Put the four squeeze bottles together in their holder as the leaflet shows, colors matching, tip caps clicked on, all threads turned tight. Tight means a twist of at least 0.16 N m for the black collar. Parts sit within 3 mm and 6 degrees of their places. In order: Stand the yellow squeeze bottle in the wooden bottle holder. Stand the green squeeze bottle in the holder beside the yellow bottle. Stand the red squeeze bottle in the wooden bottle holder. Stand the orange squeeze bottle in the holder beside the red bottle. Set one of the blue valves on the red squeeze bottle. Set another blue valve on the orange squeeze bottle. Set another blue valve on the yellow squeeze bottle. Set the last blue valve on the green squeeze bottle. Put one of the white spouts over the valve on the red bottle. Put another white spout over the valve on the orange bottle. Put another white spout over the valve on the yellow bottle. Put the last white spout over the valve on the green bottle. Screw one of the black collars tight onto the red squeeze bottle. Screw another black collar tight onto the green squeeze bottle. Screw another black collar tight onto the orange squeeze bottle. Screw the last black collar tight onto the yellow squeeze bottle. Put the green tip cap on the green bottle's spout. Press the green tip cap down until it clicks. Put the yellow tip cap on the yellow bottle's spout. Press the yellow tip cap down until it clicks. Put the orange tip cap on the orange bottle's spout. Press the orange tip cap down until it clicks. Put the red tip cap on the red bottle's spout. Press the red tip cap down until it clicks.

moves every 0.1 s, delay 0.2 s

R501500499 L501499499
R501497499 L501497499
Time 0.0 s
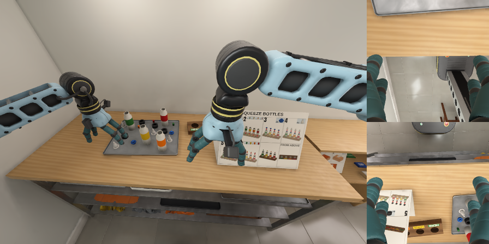C540 R522572300500600500400500509112t519434631i519566631m481566631r481434631e595530280 L424595336500600500600500492112t519566631i519434631m481434631r481566631e384551272 E505540

R501491498e500492500 L501491499e501492501
R501485498e500486500 L501485499e501485501
R501484498e500484501 L501483498e501483501
Re500489501 L501488498e500488501
R501495499
hold
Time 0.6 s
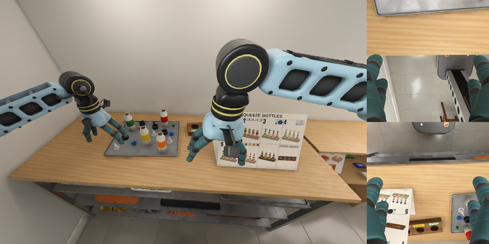C540 R522572300500600500400500509112t519434631i519566631m481566631r481434631e595529280 L424595336500600500600500491112t519566631i519434631m481434631r481566631e384550272 E505540

hold
hold
hold
hold
B501501505
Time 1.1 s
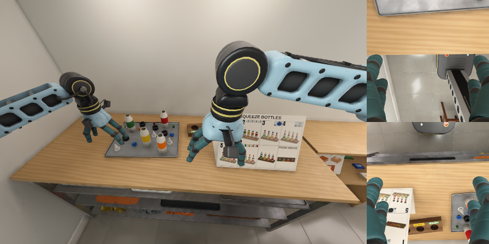C540 R522572300500600500400500509112t519434631i519566631m481566631r481434631e595530280 L424595336500600500600500491112t519566631i519434631m481434631r481566631e384551272 E505540

B503503514
B505505525
B506507535
B508509545
B510510554
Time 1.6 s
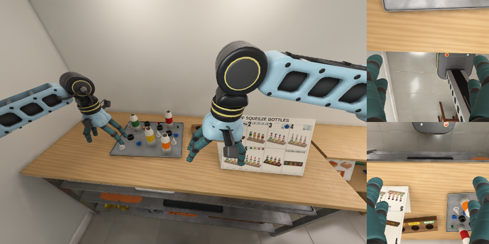C540 R522572300500600500400500509112t519434631i519566631m481566631r481434631e595530280 L424595337500600500600500492112t519566631i519434631m481434631r481566631e383551273 E505540

B511512562
B512514569
B513515574
B514516578
B514516581
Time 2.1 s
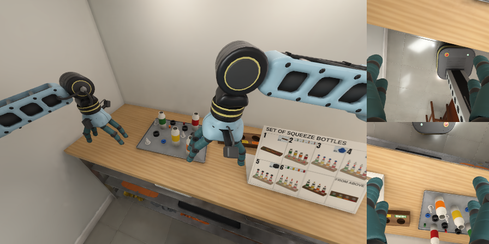C540 R522572300500600500400500509112t519434631i519566631m481566631r481434631e595530280 L424595336500600500600500492112t519566631i519434631m481434631r481566631e383551272 E505540

B514517582
B514516582
B514516580
B513515577
B513515572
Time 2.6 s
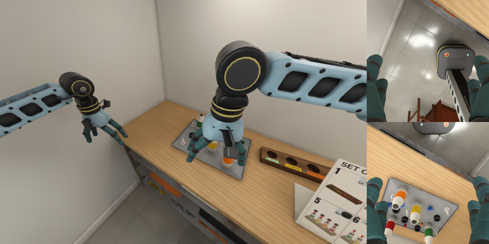C540 R522572300500600500400500509112t519434631i519566631m481566631r481434631e595530280 L424595336500600500600500492112t519566631i519434631m481434631r481566631e384551272 E505540

B512513566
B511512558
B509510550
B507508541
L502499498 B505506531
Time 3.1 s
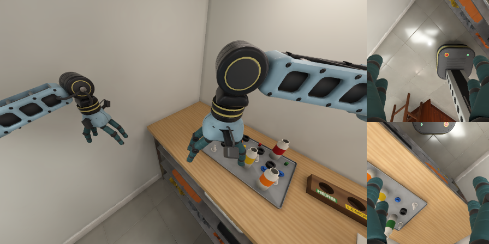C540 R523572300500600500400500509112t519434631i519566631m481566631r481434631e596530280 L425595336500600500600500492112t519566631i519434631m481434631r481566631e384551272 E505540

B504504520
B502502510
B501499510
B503495522
B505491540
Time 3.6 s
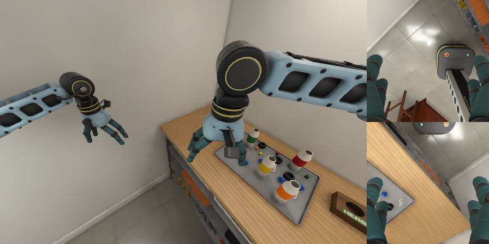C540 R523572300500600500400500509112t519434631i519566631m481566631r481434631e596530280 L425595336500600500600500491112t519566631i519434631m481434631r481566631e384551272 E505540

B507489555
B508488563
B509488565
B508489560
B507491549
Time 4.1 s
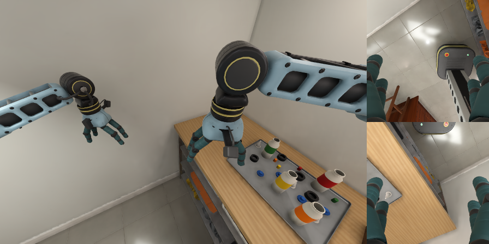C540 R522572300500600500400500509112t519434631i519566631m481566631r481434631e595530280 L424595337500600500600500492112t519566631i519434631m481434631r481566631e384551272 E505540

B504493532
B502497514
hold
hold
hold
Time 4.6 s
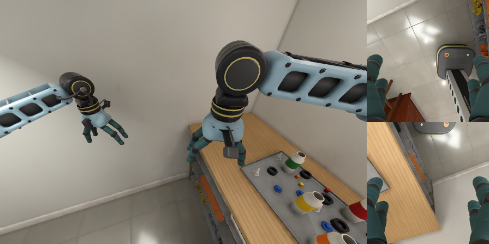C540 R522572300500600500400500509112t519434631i519566631m481566631r481434631e595530280 L424595336500600500600500491112t519566631i519434631m481434631r481566631e383551272 E505540

hold
hold
hold
E498500
E484501
E456504
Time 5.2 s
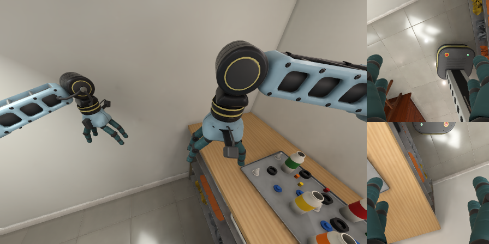C540 R522572300500600500400500508112t519434631i519566631m481566631r481434631e595530280 L424595336500600500600500492112t519566631i519434631m481434631r481566631e384551272 E505540

E422506
E390509
E368511
E358512
E362511
